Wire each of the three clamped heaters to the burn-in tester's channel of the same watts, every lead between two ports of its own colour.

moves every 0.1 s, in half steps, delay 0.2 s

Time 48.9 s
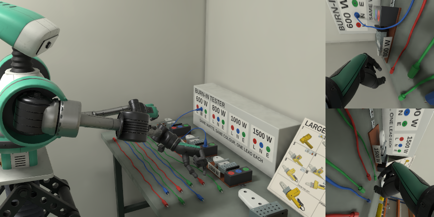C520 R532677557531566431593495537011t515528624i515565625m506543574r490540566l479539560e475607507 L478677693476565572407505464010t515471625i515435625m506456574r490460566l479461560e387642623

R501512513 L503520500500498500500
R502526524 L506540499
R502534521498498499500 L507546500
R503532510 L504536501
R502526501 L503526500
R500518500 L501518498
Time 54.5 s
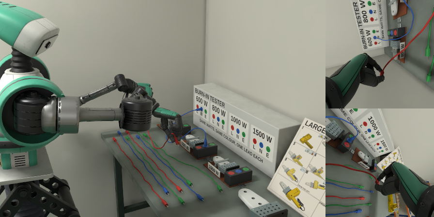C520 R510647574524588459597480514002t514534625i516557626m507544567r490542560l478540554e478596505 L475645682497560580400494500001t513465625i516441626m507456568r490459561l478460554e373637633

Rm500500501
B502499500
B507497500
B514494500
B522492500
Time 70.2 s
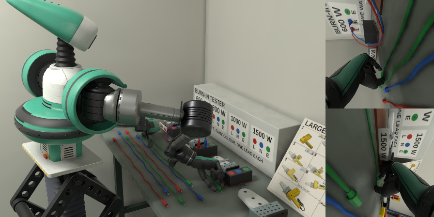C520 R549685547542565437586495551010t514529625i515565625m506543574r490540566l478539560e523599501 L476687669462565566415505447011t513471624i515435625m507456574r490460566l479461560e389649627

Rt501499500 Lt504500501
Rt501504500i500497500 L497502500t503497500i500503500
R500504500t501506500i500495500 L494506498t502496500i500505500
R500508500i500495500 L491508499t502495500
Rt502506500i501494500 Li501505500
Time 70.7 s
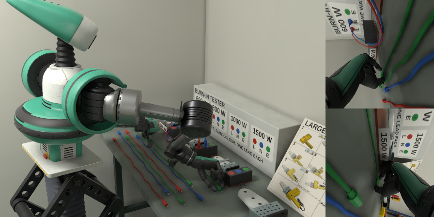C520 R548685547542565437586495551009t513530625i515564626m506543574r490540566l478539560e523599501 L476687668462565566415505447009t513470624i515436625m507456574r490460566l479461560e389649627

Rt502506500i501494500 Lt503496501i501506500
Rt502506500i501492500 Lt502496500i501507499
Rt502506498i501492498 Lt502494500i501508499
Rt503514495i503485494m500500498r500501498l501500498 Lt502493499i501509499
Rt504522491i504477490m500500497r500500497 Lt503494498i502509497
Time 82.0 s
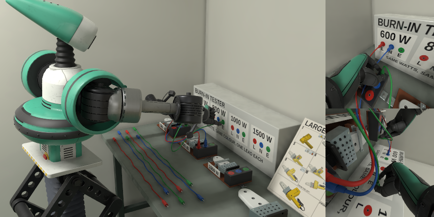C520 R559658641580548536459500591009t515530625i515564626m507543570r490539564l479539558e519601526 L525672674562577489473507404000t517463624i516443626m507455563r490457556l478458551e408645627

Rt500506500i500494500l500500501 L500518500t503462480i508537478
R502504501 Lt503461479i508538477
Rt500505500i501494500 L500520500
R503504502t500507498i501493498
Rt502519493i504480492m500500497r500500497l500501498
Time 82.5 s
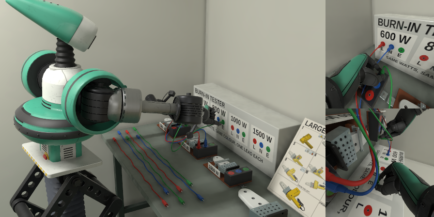C520 R559658641580547536459500591002t515534625i515560626m507543574r490540566l479539559e519601525 L525672674562577489474507404000t517463624i516443626m507455563r490457556l478458551e408645627

Rt504531485i506469484l501500497
R508502503498498499500t505535482i507466480m500500497r500500497l501500497
R513502502494498498500t505535482i506464479m500500497r500500497l501500498
R519500504492496497500t506536480i508463477m500500497r500500497l500500498
R526498504492496497500t506537479i508462477m500500497r500500497l500500498
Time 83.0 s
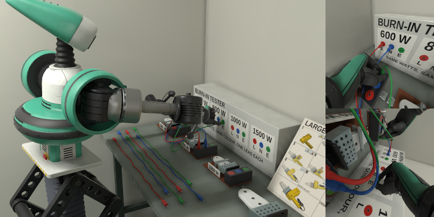C520 R559658641580547536458501591000t515537624i516557625m507543571r490540563l479539557e519601526 L524672674562577489474507404000t517463624i516443626m507455563r490457556l478458551e408645627

R529500504494498498500m500500497r500500497l500500498
R534498505495500496500t505537480m500500497l500501498
R529500504i508462477m500500497r500501497l500501498
hold
Rm500500497l500501498
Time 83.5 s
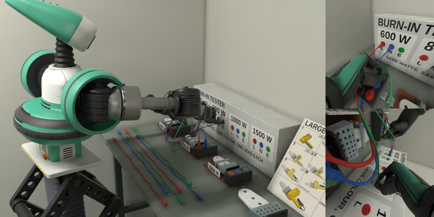C520 R561658642580548537455506589000t515538624i516558626m507544566r491540559l479540553e518597529 L524672674563577489474507404000t517463624i516443626m507455563r490457556l478458551e408645627

Rm500501498r499501499
R523502499501504498500t503529487i505470485 L502518501496498505500t503462479
R512502497506506502500t501510497i502489497m500500501r500500501l500500501 L502510501486486505500t502472486i506529485m500500502r500500501l501501501
R505502494512510504500t500499500i500501500r501499501l500499501 L502502501477474508500t499492496i501509495m500501504r500503503l501501504
R505502494509508504500t500499500 L502500501481478506500t498506500i499494500m499501509r500501505l500501505
R500498493t500498500i499500499 L496498499t499508500i499492500m499501505r500501504l500501504
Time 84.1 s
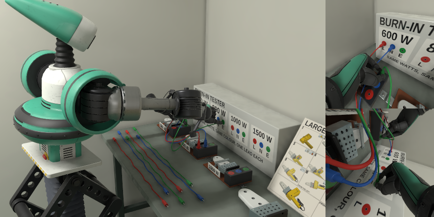C520 R561658642580548537457503590000t515538624i517560626m507544564r490541557l478541552e519597528 L524672674562577488479502402000t516463624i516443626m507455564r490458557l479459552e409645626

R478476486t501497500i500499499 L472478502t500508501i499492501r500500503
R454452474501506498500t500493500i499502499m500500502r500500501l501500501 L449452502502500504500i499494500m500500502r500500502l500500502
R433434459503524502500i499503499m500498504r499500503l501499504 L441432499514510518500t500501500i499496500r500500502l500500502e458494531
R430432447505544506500t499495501i499503500m500497504r499499504l500499503 L445426494528522533500m500500502r500500502
R458446432504552508500t500498501m500498504r500498503e509476477 L452428502534528542500i500501500m500500502r500500502
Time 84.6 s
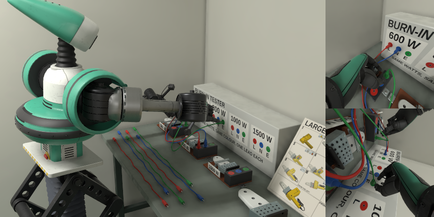C520 R556652638581547534462500592006t515532624i516563625m507544566r491540558l479540553e521598521 L518666674560579489486496401013t515473625i515434625m506456572r490459563l478460557e408646625

R497464423502550507500m499500502r500500505l500500502e508484476 L463438510531526542500i500502500r500500502l500500501
R526484430502534504500m499500502e508490466 L486474527520518530500
R537496445502516501500m500500502 L505506534511508513500m500500501l501501501
R528502468500506500500l500500502 L510520524i500501500
Rm500501502r500500501
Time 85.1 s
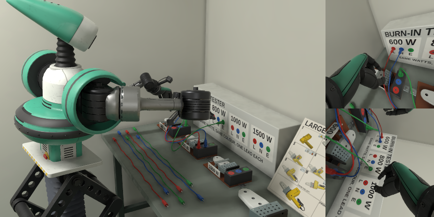C520 R551642620586551506497495600009t515529625i515566626m506541571r490540565l478539557e523593513 L508654678533594501466512407011t515472624i515434625m506456574r490459566l478460559e404639636

L499500502500500500500
Rl501500501
Rm500501501
Rm500501501
Rm500501501 L501498498
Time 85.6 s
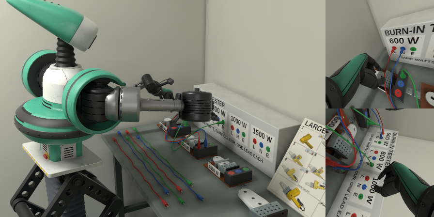C520 R554642617586551504498495600009t515529625i515566626m506542573r490540566l479539559e524593510 L509656680532595501466513407011t515472624i515435625m506456574r490459566l479461560e405639637

Rm500501501 L501498498
L501498498
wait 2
B496501500
B486504500
B471507500
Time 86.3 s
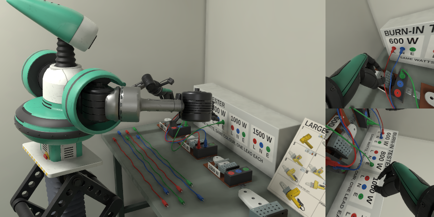C520 R554642617586551504498495600010t515529625i515565626m507543574r490540566l479539559e524593510 L509656680532595501466513407011t515472624i515435625m506456574r490459566l479461560e405638637

B457511499
B446513499
B442515499
B443514499
B450513499
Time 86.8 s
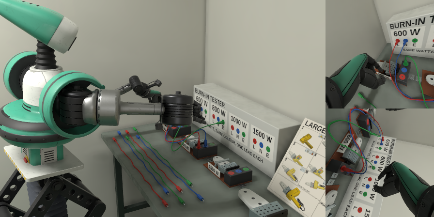C520 R536642610586551504498495600010t515529625i515565626m507543574r490540566l479539559e509593504 L491656672532595501465513407011t515472624i515435625m506456574r490459566l479461560e390638630

B460510499
B474507499
hold
hold
hold
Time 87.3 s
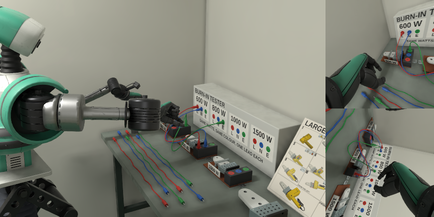C520 R515641601586551504499495600010t515529625i515565626m507543574r490540566l479539559e486593494 L471655663533594501465514407011t515472624i515435625m506456574r490459566l479461560e368639621

L506504502
hold
hold
hold
hold
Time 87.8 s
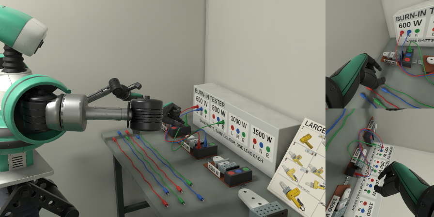C520 R516642601586551504499495600010t515529625i515565626m507543574r490540566l479539559e486593494 L472656664532595501465513407011t515472624i515435625m506456574r490459566l479461560e368638621

hold
hold
R499500494500502500500 L498498503503502502500
R500510470502514501500 L487500521512510514500
R504522444502528504500 L479506539523518529500
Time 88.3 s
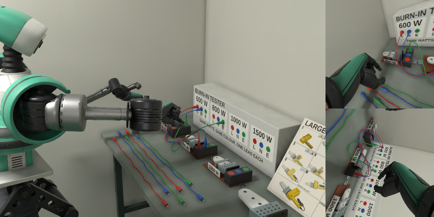C520 R516642601586551504499495600010t515529625i515565626m507543574r490540566l479539559e486593494 L472656664532595501465513407011t515472624i515435625m506456574r490459566l479461560e368639621

R507532426504544505500 L477510545531524540500
R508534421505554506500 L481510540534526542500
R508536424504560508500e495524511 L483512537535526543500
R509536430504562508500e493522520 L484514533535526543500
R508536434504562508500e492524524 L485516531535526543500
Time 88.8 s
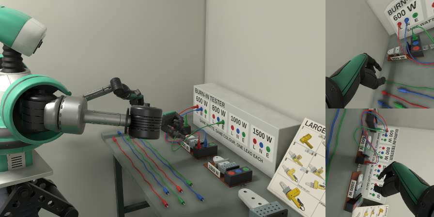C520 R518649584580555478531492595010t515529625i515565626m507543574r490540566l479539559e485597491 L467658674507598520444521420011t515472624i515435625m506456574r490459566l479461560e367634626

R508540434504562508500e492530521 L484522528533528544500
R511546434504562508500e490534520 L484528528534528545500
R511554434502560507500e487536518 L484532528535526543500
R509564437504554505500e487536515 L485544524534526542500
R507570446504544505500 L485554524532526538500
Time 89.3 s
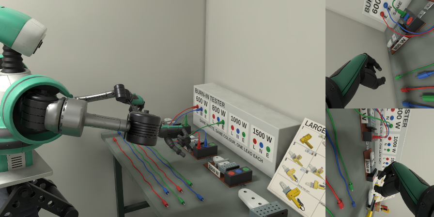C520 R519660566554563444576493564010t515529625i515565626m507543574r490540566l479539559e484604495 L462664683479583551419515443011t515472624i515435625m506456574r490459566l479461560e368629630

R505566462502528504500 L490560517521518525500
R503554480 L493554510511508513500
R500532493500502500500 L498534503
hold
hold
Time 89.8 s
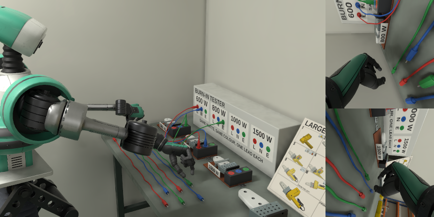C520 R520676555534565433591495542010t515529625i515565626m507543574r490540566l479539559e480613498 L459676688471565570409505458011t515472624i515435625m506456574r490459566l479461560e368630629

hold
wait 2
R508506513 L501508498
R512512524 L503516500
R511518523 L504524501
R505520511 L503524502
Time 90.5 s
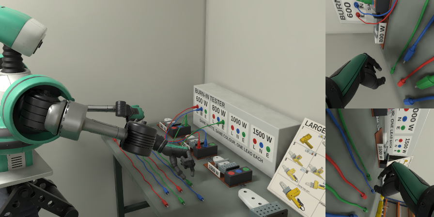C520 R521677556535565433591495542010t515529625i515565626m507543574r490540566l479539559e480614499 L459677688471565570410505458011t515472624i515435625m506456574r490459566l479461560e368631629

R500520503 L503524500
R500516500 L501522498
R500514500 L501518498
R500514500 L500514500
R503512502 L500512500
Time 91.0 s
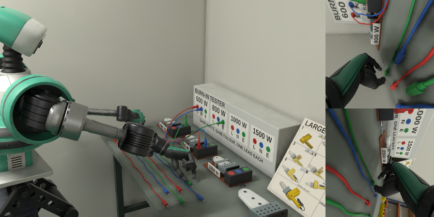C520 R522682559534565433591495542010t515529625i515565626m507543574r490540566l479539559e478616503 L460683688471565570410505458011t515472624i515435625m506456574r490459566l479461560e371632627

R509506504 L500508500
R512500504 L500506500
R509500504 L500506500
R502504501 L500506500
R496508499 L500506500
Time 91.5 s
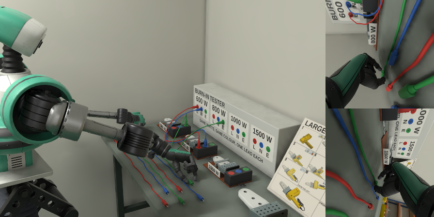C520 R524684560534565433591495542010t515529625i515565626m507543574r490540566l479539559e477617504 L460686688471565570410505458011t515472624i515435625m506456574r490459566l479461560e372632626

R495506496
hold
Rt501498500 Lt503499501
R500502500
Rt502500500i500498500 Li500501500
